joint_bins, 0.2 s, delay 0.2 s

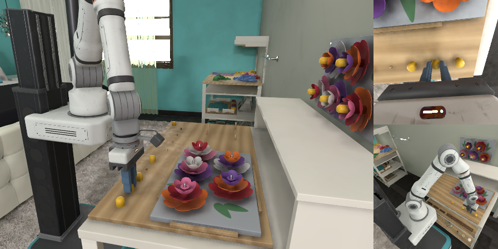R joints 47 35 123 5 19 -50, 406 -317 793, -1 -1 -100, -3 -100 1, 19. Torso joints 488. Base. Camera 647 -823 1148, -16 94 -32, 99 17 1

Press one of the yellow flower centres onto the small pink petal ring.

128 111 127 126 146 130 21 128 128 128 128
